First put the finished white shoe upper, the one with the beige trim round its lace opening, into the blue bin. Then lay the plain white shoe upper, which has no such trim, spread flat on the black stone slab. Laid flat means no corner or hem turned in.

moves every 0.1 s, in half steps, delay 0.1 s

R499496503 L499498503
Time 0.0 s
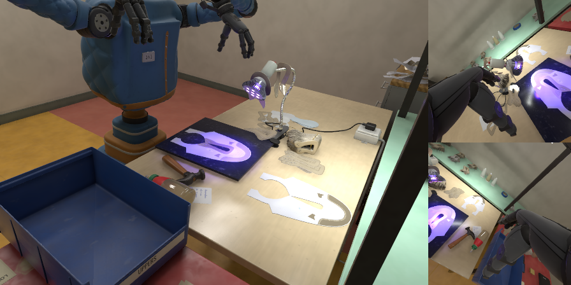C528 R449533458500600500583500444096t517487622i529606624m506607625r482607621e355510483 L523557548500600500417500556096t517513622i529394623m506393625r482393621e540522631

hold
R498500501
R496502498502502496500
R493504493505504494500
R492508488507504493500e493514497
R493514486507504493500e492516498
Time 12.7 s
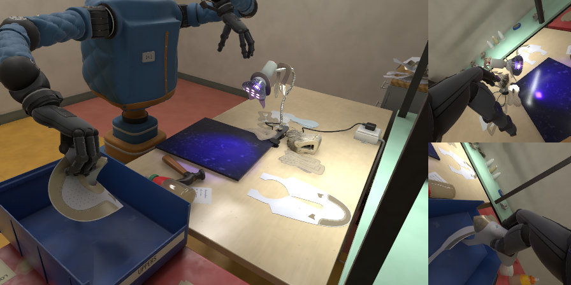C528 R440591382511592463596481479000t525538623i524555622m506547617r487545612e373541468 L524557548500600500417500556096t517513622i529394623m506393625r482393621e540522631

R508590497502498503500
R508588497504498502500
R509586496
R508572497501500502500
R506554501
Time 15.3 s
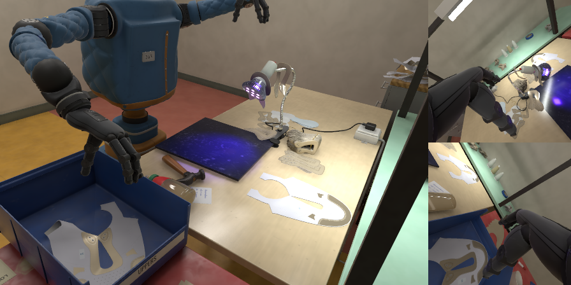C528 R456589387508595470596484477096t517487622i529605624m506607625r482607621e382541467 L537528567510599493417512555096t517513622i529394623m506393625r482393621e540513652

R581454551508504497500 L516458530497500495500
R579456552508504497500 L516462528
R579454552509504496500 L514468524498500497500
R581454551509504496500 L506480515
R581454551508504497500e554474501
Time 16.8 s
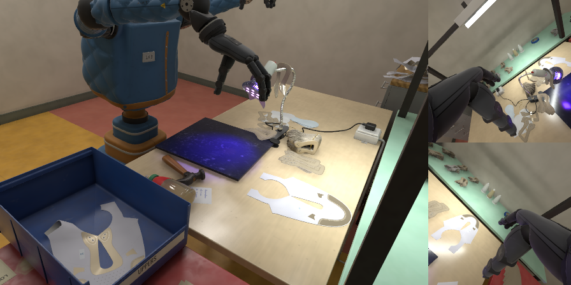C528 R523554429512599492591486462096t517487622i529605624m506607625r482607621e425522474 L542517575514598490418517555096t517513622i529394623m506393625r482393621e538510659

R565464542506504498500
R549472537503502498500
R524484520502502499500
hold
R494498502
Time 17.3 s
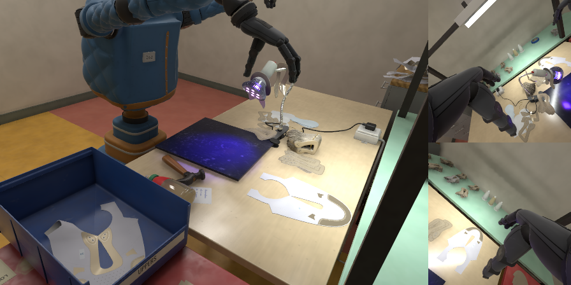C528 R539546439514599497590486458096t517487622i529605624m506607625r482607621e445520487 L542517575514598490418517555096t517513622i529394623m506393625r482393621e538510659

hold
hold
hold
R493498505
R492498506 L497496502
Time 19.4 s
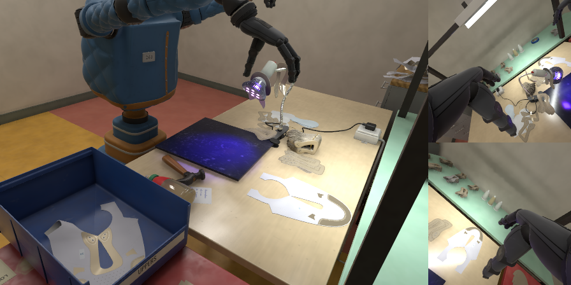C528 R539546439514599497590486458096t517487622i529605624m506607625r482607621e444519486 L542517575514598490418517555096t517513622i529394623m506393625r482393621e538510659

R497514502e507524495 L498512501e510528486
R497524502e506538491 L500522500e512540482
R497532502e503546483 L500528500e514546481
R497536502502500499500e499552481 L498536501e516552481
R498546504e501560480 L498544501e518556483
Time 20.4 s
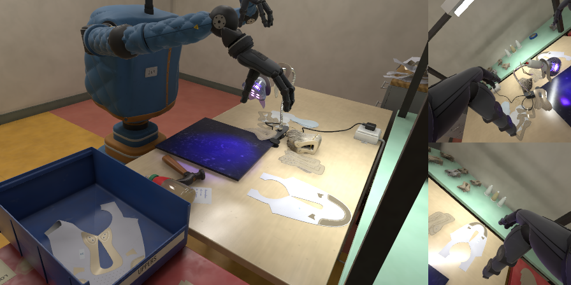C528 R539564439514599498590487458096t517487622i529605624m506607625r482607621e441541476 L543535574514599491418517555096t517513622i529394623m506393625r482393621e545531653

R497526502e508536490 L498526501e512534489
R497526502e508538490 L498524501e512532489
R498526504e508538490 L498526501e512534489
R498528504e509538489 L498526501e512534489
R497526502501500502500e508538490 L498526501e512534489
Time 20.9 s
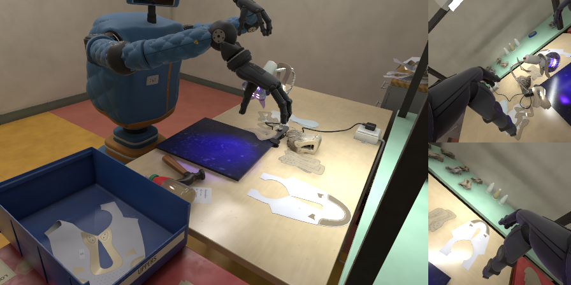C528 R539573439514599498590487458096t517487622i529605624m506607625r482607621e440552472 L543543574514599491418516555096t517513622i529394623m506393625r482393621e548540650

R498532501e508546487 L498532501e513540491
R498540501e509556484 L498540501e515544490
R498538501e506556484 L499538503e514540493
R497536502e507556485 L498536504e512538497
R498534504e508554487 L497536502e512534497
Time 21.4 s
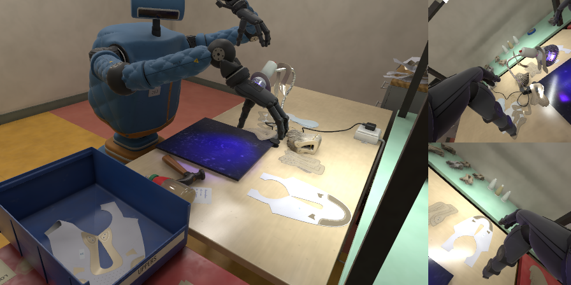C528 R539584439513599498590487458096t517487622i529605624m506607625r482607621e440565467 L543553574514599491418516555096t517513622i529394623m506393625r482393621e552550648

R497534502e508552487 L498534501e511532498
R498534501e508550487 L498534501e512532497
R499536503e510552486 L498538501e512534497
R499538503e510556486 L498540501e512536497
R497538502e510556486 L497538502e512536497
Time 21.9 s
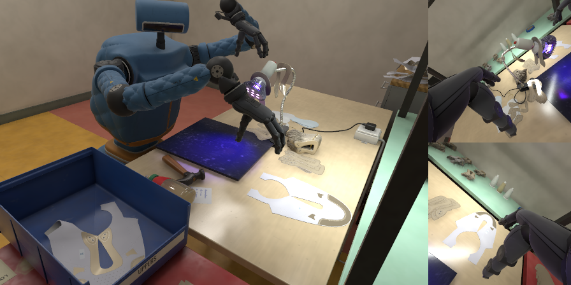C528 R539595439513599498590487458096t517487622i529605624m506607625r482607621e441580463 L543564574514599491418516555096t517513622i529394623m506393625r482393621e555559648

R497534502e510554486 L498534504e512534497
R497536502e511558485 L498536504e512536497
R498536501e513560487 L498538501e514536495
R498538504e513560487 L497538502e514536495
R498536504e513560487 L495538503e512536497
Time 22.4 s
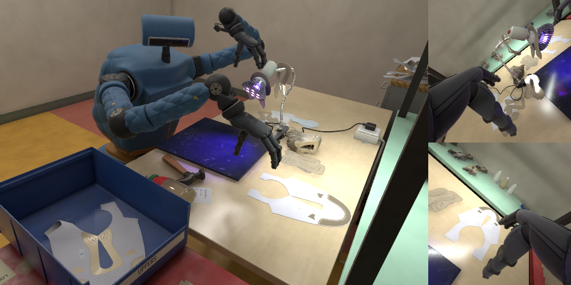C528 R539606439513599498590487458096t517487622i529605624m506607625r482607621e442596458 L543576574514599491418517555096t517513622i529394623m506393625r482393621e558568647

R497536502e513562487 L495538503e512536497
R497532502499500498500e515560487 L497534502e513534494
R497524502e516554489 L497526502e512532492
R495514503e517542493 L495518503499500498500e508524494
R496506505e516528499 L495510503
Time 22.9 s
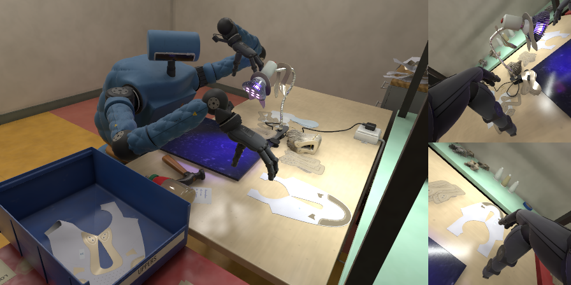C528 R539615439514599498590486458096t517487622i529605624m506607625r482607621e444612454 L542585574514599491418517555096t517513622i529394623m506393625r482393621e561576646

R496498505e511516502 L493500505
Re509508503
R500500500
hold
hold
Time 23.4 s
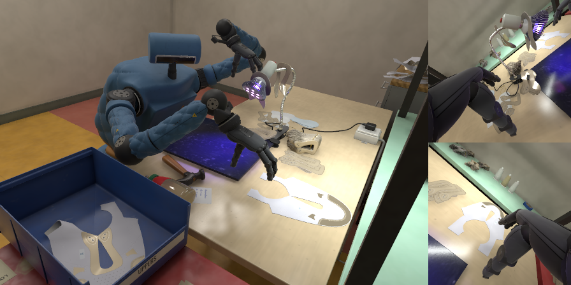C528 R538615440514599498590486458096t517487622i529605624m506607625r482607621e446615454 L542586575514598490418517555096t517513622i529394623m506393625r482393621e561577645

hold
hold
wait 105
Re511512505
Re524526510
Re529532514
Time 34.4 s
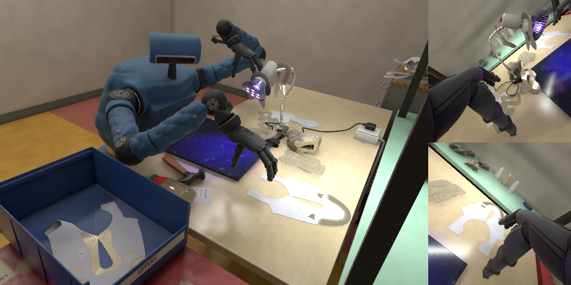C528 R538615439514599498590486458096t517487622i529605624m506607625r482607621e447616454 L542586575514598490418517555096t517513622i529394623m506393625r482393621e561577645

Re530530516
Re531528517
R498498501
hold
hold
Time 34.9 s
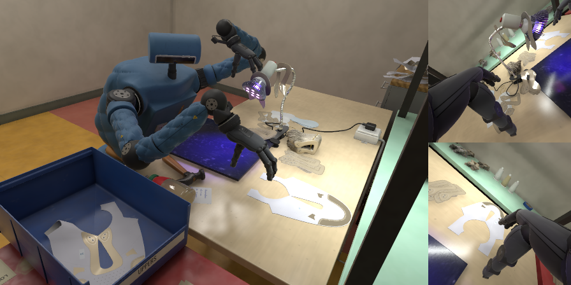C528 R538615439514599498590487458096t517487622i529605624m506607625r482607621e451621456 L542586575514598490418517555096t517513622i529394623m506393625r482393621e561577645

hold
hold
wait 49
R521492488501498502500
R546488476502496503500
R559496469503496505500
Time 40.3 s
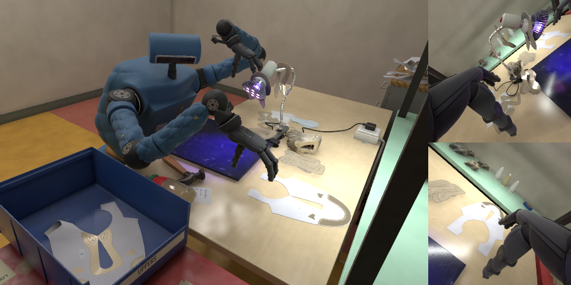C528 R540615438513599498590487459096t517487622i529605624m506607625r482607621e452619457 L542586575514598490418517555096t517513622i529394623m506393625r482393621e561577645

R561508465503496505500
R553516471502496503500
R540518480501496502500
R519510489
R503502498
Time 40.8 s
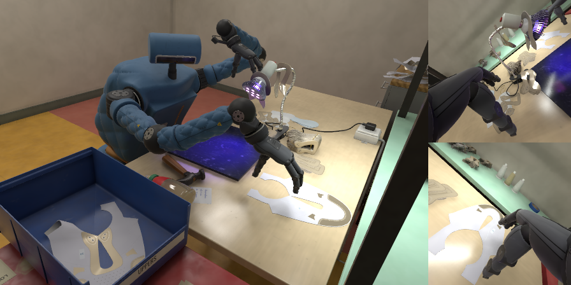C528 R555618430509600503592493462096t517487622i529605624m506607625r482607621e467609465 L542586575514598490418517555096t517513622i529394623m506393625r482393621e561577645

R498498501
hold
hold
hold
hold
Re495484496
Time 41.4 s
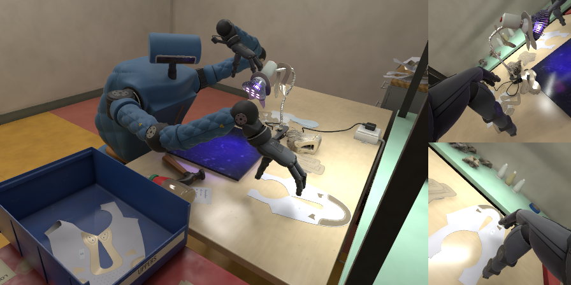C528 R556618430509600502592492462096t517487622i529605624m506607625r482607621e467609465 L542586575514598490418517555096t517513622i529394623m506393625r482393621e561577645

Re487476492
R496494501500500500500e489474495
Re493478497
Re494478499
Re494478499
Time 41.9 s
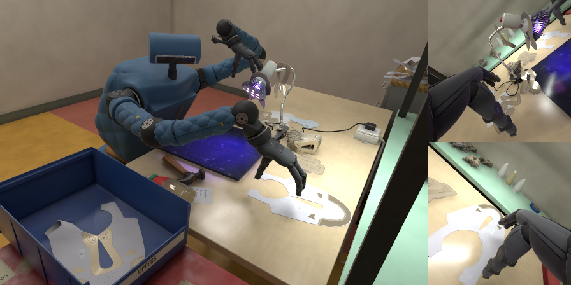C528 R556618430509600502592493462096t517487622i529605624m506607625r482607621e463604463 L542586575514598490418517555096t517513622i529394623m506393625r482393621e561577645

Re496478501
Re497478502
Re498476504
Re498478504
Re501480504
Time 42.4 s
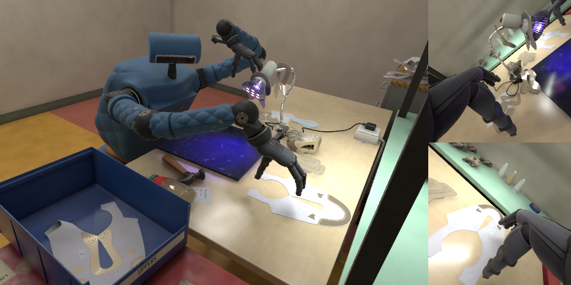C528 R556618430509600502592493462096t517487622i529605624m506607625r482607621e460597462 L542586575514598490418517555096t517513622i529394623m506393625r482393621e561577646

Re502480506
Re503480508
hold
hold
hold
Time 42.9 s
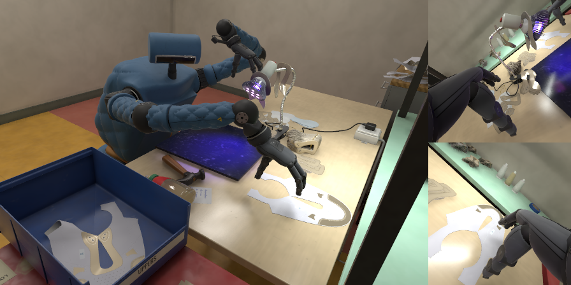C528 R556618430509600502592493462096t517487622i529605624m506607625r482607621e458591462 L542586575514598490418517555096t517513622i529394623m506393625r482393621e561577645

hold
hold
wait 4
R508516497499500503500
R519534489501500504500
R524544486503500505500
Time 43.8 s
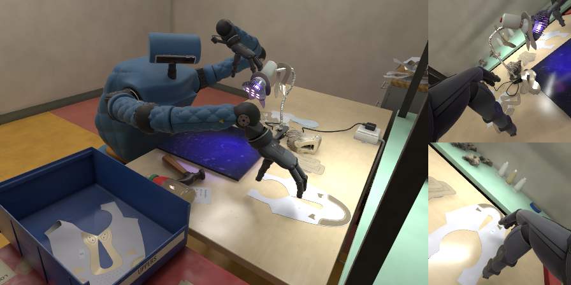C528 R557621429507600502593494463096t517487622i529605624m506607625r482607621e460592463 L542586575514598490418517555096t517513622i529394623m506393625r482393621e561577646

R523540487502500503500
R514532493499500503500
R508524497
R504518499500500500500
R501520502e550512548
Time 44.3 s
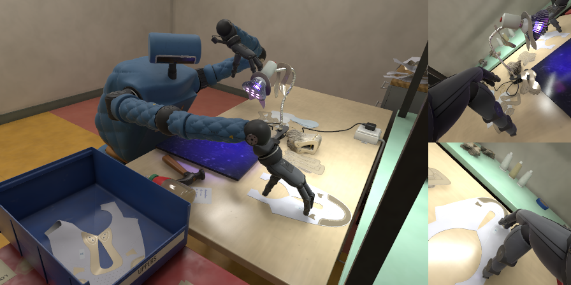C528 R563631425505600504593497463096t517487622i529605624m506607625r482607621e473597472 L542586575514598490418517555096t517513622i529394623m506393625r482393621e561577645

R498520504e524514520
R495516503e492516488
R491508501
hold
hold
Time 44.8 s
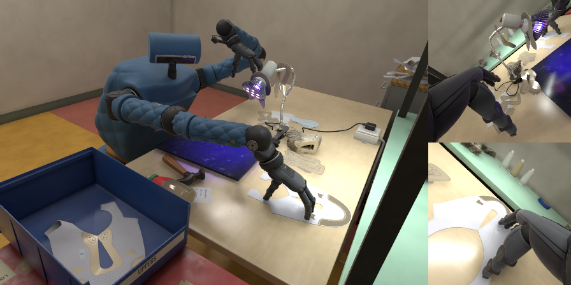C528 R564634425505600504593497463096t517487622i529605624m506607625r482607621e477598476 L542586575514598490418517555096t517513622i529394623m506393625r482393621e561577645

hold
Rt502519502m500487500r501492501
Rt503529504i499490503m500482502r502483503
Rt504538504i498483504r502483503
Rt504538500i498483503m500483499r502483501
Rt504536497i498482502m500483499r502483500
Rt504532494i498482500m500483497r502483499
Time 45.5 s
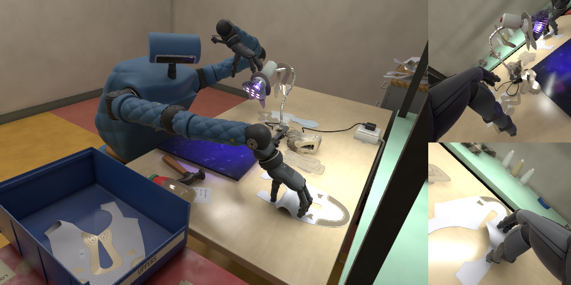C528 R563633425504600504593498463057t520515626i527589628m506589626r484587624e477598476 L542586575514598490418517555096t517513622i529394623m506393625r482393621e561577645

Ri498482500m500485498r501483497
Ri498482499m500486497r501484496
Rt501504499i498483498m500487497r501484495
Ri498483497m500488497r501485494
Ri499484497m500488497r501486493
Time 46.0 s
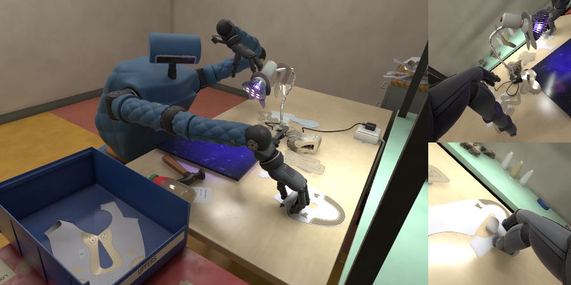C528 R565633425506600504593496463005t524546621i526571628m506565622r486561620e477598475 L542586575514598490418517555096t517513622i529394623m506393625r482393621e561577645

Ri499485496m500489496r501489494
Rm500489496
Ri499489497m500490496
Ri499489496
Rr500499500
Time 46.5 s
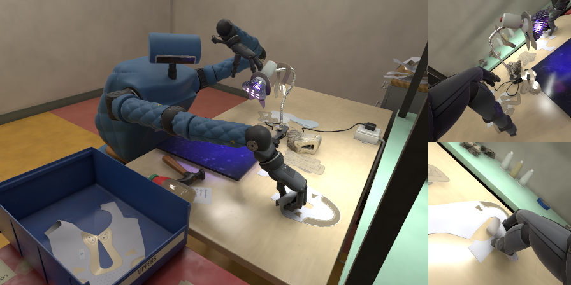C528 R565634425506600504593496463000t525541623i525560626m506552619r487545612e477599475 L542586575514598490418517555096t517513622i529394623m506393625r482393621e561577645

hold
R489508505i499491496
R486492507i499490496
R482468510499500498500
R476442514498500494500i499490496
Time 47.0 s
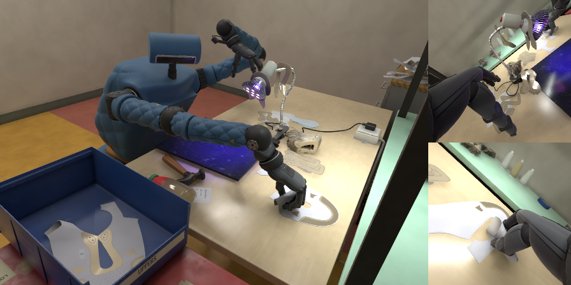C528 R564633425505600504593497463000t525540623i524558625m506549618r487544612e475598474 L542586575514598490418517555096t517513622i529394623m506393625r482393621e561577645

R471428518497500492500
R469426522498500494500i499490495
R467430525498500494500
R461430532499500491500i499490495
R453430534499500491500i499489495e439472479
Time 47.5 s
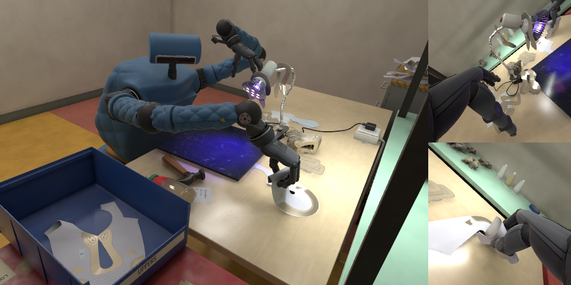C528 R557616430511599502592491463000t525539623i524556624m506548617r487544612e459591463 L542586575514598490418517555096t517513622i529394623m506393625r482393621e561577645

R448432538500500493500
R446438542498500494500i499489495
R453450537498500494500
R463460530499500496500
R478474520
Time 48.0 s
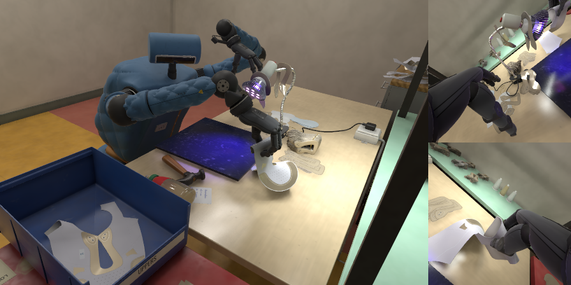C528 R544599439518598499591483463000t525539623i524556623m506547617r487544612e441585457 L542586575514598490418517555096t517513622i529394623m506393625r482393621e561577646

R491488508
hold
hold
hold
hold
hold
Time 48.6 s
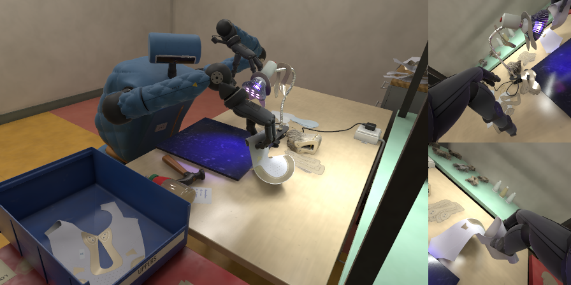C528 R541596441519598500591483463000t525539623i524556623m506547617r487544612e439584457 L542586575514598490418517555096t517513622i529394623m506393625r482393621e561577645

R503498501
hold
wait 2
R497494502 L498496501
R497486502499500498500e508504502 L497488502e499496503
R495474503e514504503 L495476503e495486506
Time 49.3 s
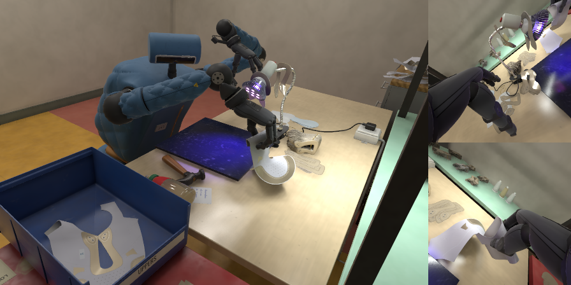C528 R542596441518598500591483463000t525539623i524556623m506547617r487544612e439584457 L542586575514598490418517555096t517513622i529394623m506393625r482393621e561577645

R495460506e519498506 L493466505499500498500e493480505
R497456502500500500500e522490511 L496458505e493476500
R497446502e521480517 L495450503e492472498
R497456502e519480516 L497458502e493476500
R499470503e515484514 L498470501e496482501
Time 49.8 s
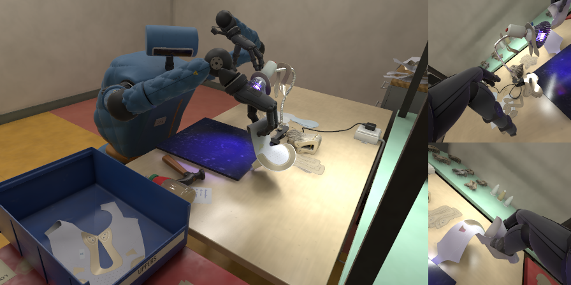C528 R541585442520598499591481463000t525539623i524556623m506547617r487544612e442581459 L541576576515598490418518555096t517513622i529394623m506393625r482393621e558569646

R499468503499500498500e513480515 L498468501e496482501
R497458502e512472518 L497460502499500498500e492476503
R497454502e515466521 L497456502e492472503
R498458501e517466525 L498458501e491474501
R499460503e517462525 L501458502e491472504
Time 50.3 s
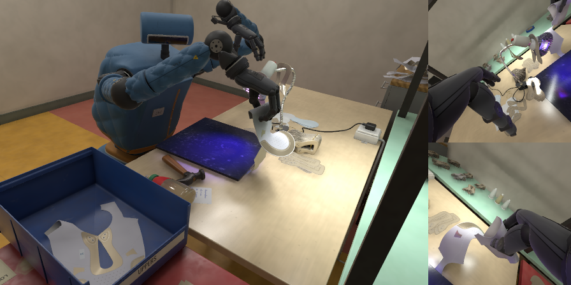C528 R541575442520598499591481463000t525539623i524556623m506547617r487544612e444573464 L540566576516598490418519555096t517513622i529394623m506393625r482393621e555562647

R498456501e516460528 L501454502e489470502
R498454501e518458529 L498454501e491470501
R499456503e519456531 L498456501e490470500
R498456501e519456531 L500456500e491470501
R498456501e520454532 L500454500500500500500e490470500
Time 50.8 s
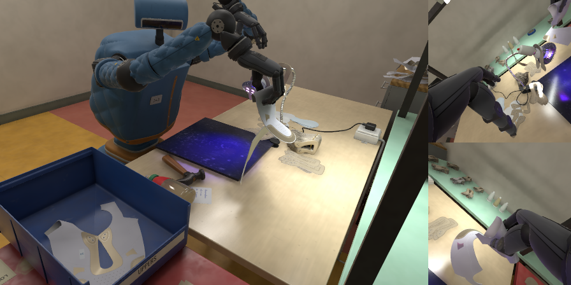C528 R541563442520598499591481463000t525539623i524556623m506547616r487544612e447562470 L541554576515598490418519555096t517513622i529394623m506393625r482393621e552552648

R501456502e522450536 L500454500e491470497
R501458502500500500500e522448539 L500456500e492472498
R500464500e520452537 L500464500e491474501
R498476501e517462532 L502474499501500502500e493480505
R498490501498502501500e517478522 L502486499
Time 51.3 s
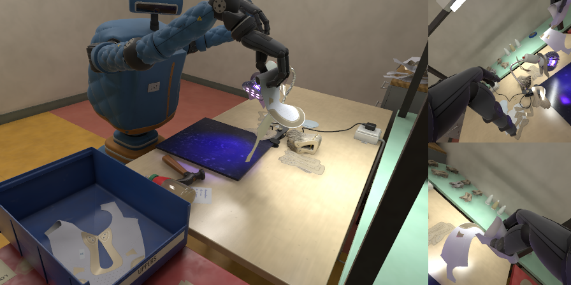C528 R542552441520598500591481463000t525539623i524556623m506547616r487544612e450548479 L541542575515598490418518555096t517513622i529394623m506393625r482393621e549543648

R500500500
R498502501501500502500e511498509 L500498500e504508495
hold
L497494502
hold
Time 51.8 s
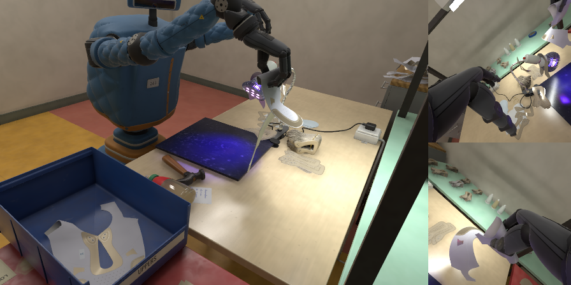C528 R542552441518598500591483463000t525539623i524556623m506547616r487544612e452546482 L542542575514599491418517555096t517513622i529394623m506393625r482393621e549542648

hold
hold
hold
hold
hold
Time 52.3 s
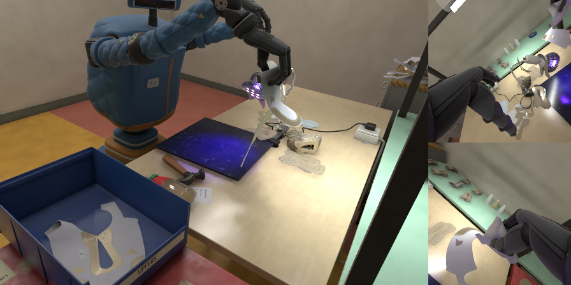C528 R542551441519598500591483463000t525539623i524556623m506547616r487544612e452546482 L542541575514599491418517555096t517513622i529394623m506393625r482393621e549542648

hold
hold
hold
hold
hold
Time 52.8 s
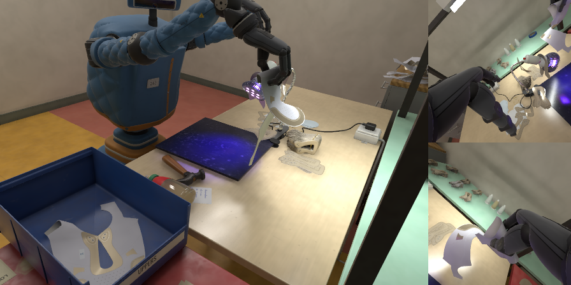C528 R542551441519598500591483463000t525539623i524556623m506547616r487544612e452546482 L542541575514599491418517555096t517513622i529394623m506393625r482393621e549542648

hold
hold
hold
hold
hold
